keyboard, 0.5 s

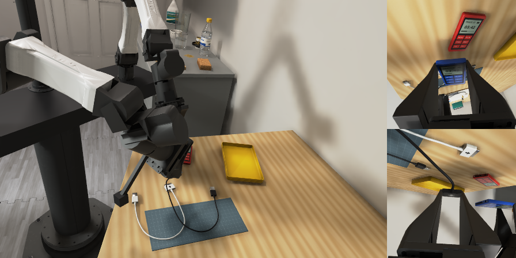R 11 449 484, 56 65 52, -70 3 72, 25. L -4 450 670, 32 83 -47, 93 -19 30, 39. Camera 526, 7 54 84, 99 -13 0

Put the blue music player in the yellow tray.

R> a6 w31 k5 q6 l1 x10 L> d18 r7 w5 i1 e19 l2 x10
